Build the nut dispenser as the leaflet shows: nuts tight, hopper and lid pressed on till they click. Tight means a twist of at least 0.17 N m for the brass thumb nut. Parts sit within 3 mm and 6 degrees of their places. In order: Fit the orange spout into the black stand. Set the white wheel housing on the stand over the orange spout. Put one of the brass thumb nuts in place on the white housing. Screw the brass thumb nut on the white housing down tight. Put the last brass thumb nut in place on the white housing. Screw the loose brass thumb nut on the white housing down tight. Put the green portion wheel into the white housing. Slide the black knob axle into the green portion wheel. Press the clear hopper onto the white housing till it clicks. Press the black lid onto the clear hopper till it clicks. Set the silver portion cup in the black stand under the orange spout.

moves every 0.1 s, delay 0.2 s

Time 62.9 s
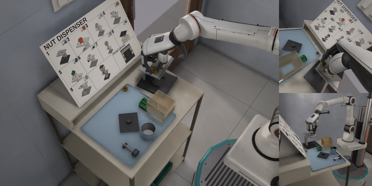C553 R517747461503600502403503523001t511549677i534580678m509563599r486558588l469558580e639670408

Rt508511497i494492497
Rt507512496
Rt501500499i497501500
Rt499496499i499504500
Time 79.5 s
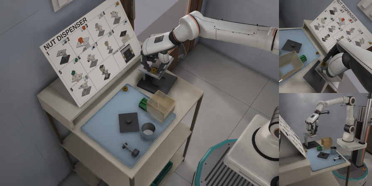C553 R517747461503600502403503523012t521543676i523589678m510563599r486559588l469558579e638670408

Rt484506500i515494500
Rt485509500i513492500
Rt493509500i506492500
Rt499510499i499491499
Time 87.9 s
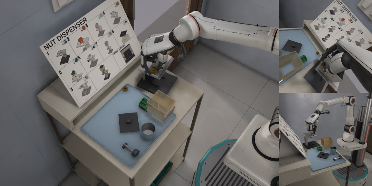C553 R517747461503600502403503524000t508550677i538578677m510563599r486559588l469558579e639670408

Ri497495498
Rt508508498i496495498
Rt508508497i494496497
Rt509508497i493495497
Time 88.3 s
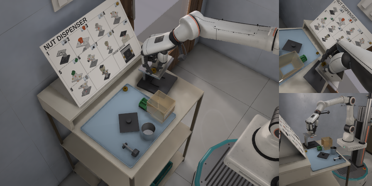C553 R517747461503600502403503523000t510549678i535579678m510563599r486559588l469558579e639670408

Rt510509497i493494497
Rt510510496i494493497
Rt509511496i495492497
Rt507512496i497491497
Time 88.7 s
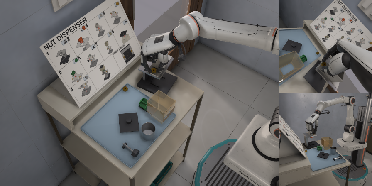C553 R517747461503600502403503523007t518545677i527584678m510563599r486559588l469558579e638670408

Rt500500499i497502500
Rt499497499i499505500
Rt498496499i500506500
Rt494497500i504504500
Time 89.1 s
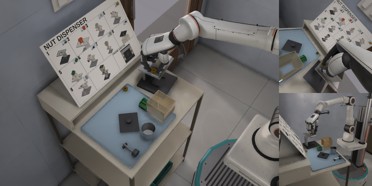C553 R517747461503600502403503523010t522544676i522587678m510563599r486559588l469558579e638670408

Rt488501500i510500500
Rt484506500i515494500
Rt486509500i514492500
Rt492509500i506492500
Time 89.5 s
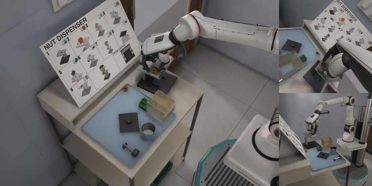C553 R517747461503600502403503523011t511544676i533588678m510563599r486559588l469558579e638670408

Rt498510499i498491498
Rt504513498i494489497
Rt507510498i495492498
hold
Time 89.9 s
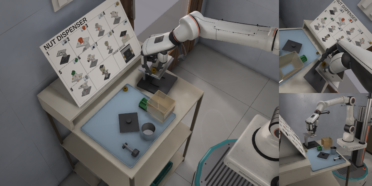C553 R517747461503600502403503524000t508549678i538578677m510563599r486559588l469558579e639670408

Rt507509498i496495498
Rt508509498i495495498
Rt509508497i494495497
Rt510509497i493495497
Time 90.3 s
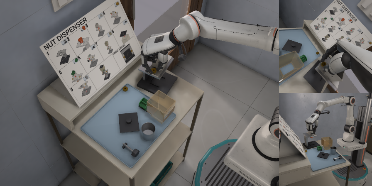C553 R517747461503600502403503523002t510549678i534580678m510563599r486559588l469558579e639670408

Rt510510496i493494497
Rt509511496i494492497
Rt508511496i496491497
Rt502500499i497501500
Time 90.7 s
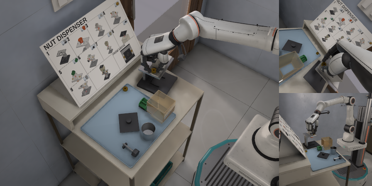C553 R517747461503600502403503523007t519546677i525585678m510563599r486559588l469558579e638670408

Rt500498500i499503500
Rt499496500i500505500
Rt497497500i502504500
Rt491499500i508501500
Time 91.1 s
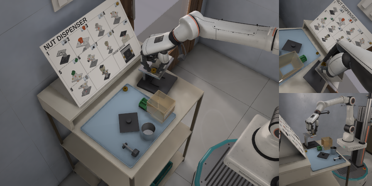C553 R517747461503600502403503523011t522543677i522588678m510563599r486559588l469558579e638670408

Rt485504500i513496500
Rt484508500i514492500
Rt490509500i509492500
Rt496509499i502492499
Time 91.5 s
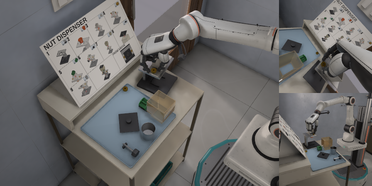C553 R517747461503600502403503523008t510545677i536586679m510563599r486559588l469558579e638670408

Rt502511498i496490498
Rt505513497i494489497
Rt506509498i495494498
Rt507508498
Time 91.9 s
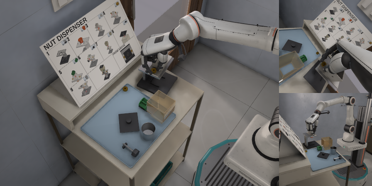C553 R517747461503600502403503524000t508550678i537578678m510563599r486559588l469558579e639670408

Rt508508498i496495497
Rt509508497i495495497
Rt510508497i494495497
Rt510509497i493494497
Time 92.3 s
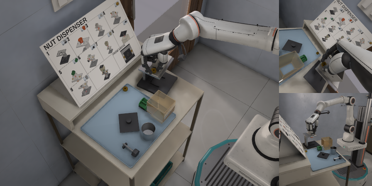C553 R517747461503600502403503523002t512548677i534581678m510563599r486559588l469558579e639670408

Rt509510496i493493497
Rt508511496i495492497
Ri497491497
Rt500499499i497503500
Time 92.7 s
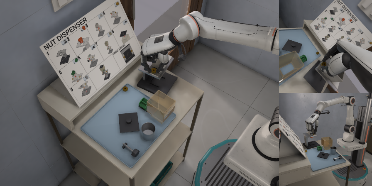C553 R517747461503600502403503523007t520545677i525585678m510563599r486559588l469558579e638670408

Rt499496499i499506500
Rt498496500
Rt493498500i505503500
Rt487502500i511498500
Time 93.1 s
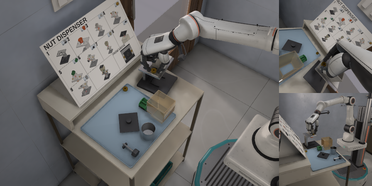C553 R517747461503600502403503523012t522543676i522589678m510563599r486559588l469558579e638670408

Rt484507500i515494500
Rt487509500i513492500
Rt494509500i505492500
Rt500511499i498490499
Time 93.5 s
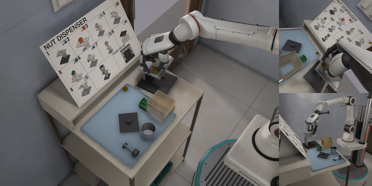C553 R517747461503600502403503523006t508547677i539585678m510563599r486559588l469558579e638670408

Rt504513498i493488497
Rt507510498i495492498
Ri496495498
Rt507508498i496496498
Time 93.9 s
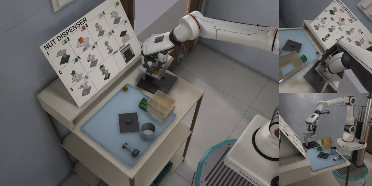C553 R517747461503600502403503524000t508550678i536577678m510563599r486559588l469558579e639670408

Rt508508497i495496497
Rt509508497i494496497
Rt510509497i494495497
Rt510510497i494494498
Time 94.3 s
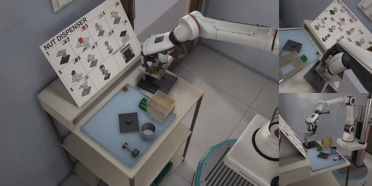C553 R517747461503600502403503523004t512547677i532581678m510563599r486559588l469558579e639670408

Rt509511496i494492497
Rt508511496
Rt501500499i497502500
Rt499497500i499504500
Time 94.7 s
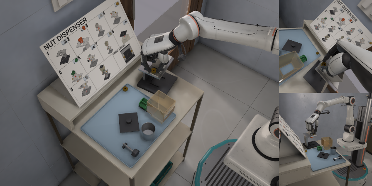C553 R517747461503600502403503523007t522546677i523585678m510563599r486559588l469558579e638670408

Rt498496500i499506500
Rt496497500i503504500
Rt490500500i509500500
Rt485505500i514495500
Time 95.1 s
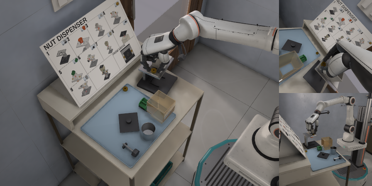C553 R517747461503600502403503523014t520542677i523590678m510563599r486559588l469558579e638670408

Rt485508500i514492500
Rt492509500i508492500
Rt497510499i500491499
Rt503512498i495489498
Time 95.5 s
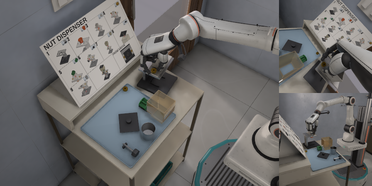C553 R517747461503600502403503523006t508547678i539584678m510563599r486559588l469558579e638670408

Rt505513497i494489497
Rt506509498i496494498
hold
Ri497495498
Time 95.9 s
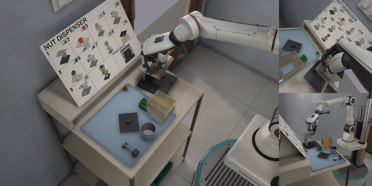C553 R517747461503600502403503523000t508550678i536578678m510563599r486559588l469558579e639670408

Rt507509498
Ri496495497
Rt507509498
Rt507509498
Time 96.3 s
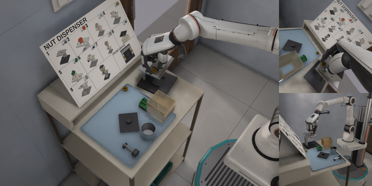C553 R517747461503600502403503523001t510549677i535579678m510563599r486559588l469558579e639670408

Ri497494498
hold
Rt502509498i499494498
Rt497502498i501500499
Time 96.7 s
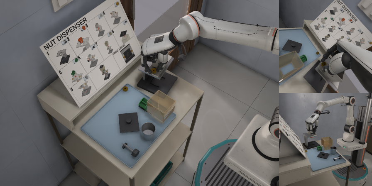C553 R517747461503600502403503523003t512548678i533581678m510563599r486559588l469558579e638670408

Rt494498499i503504500
Rt496497499i501505500
Rt502495500i497506501
Rt507494500i491506500
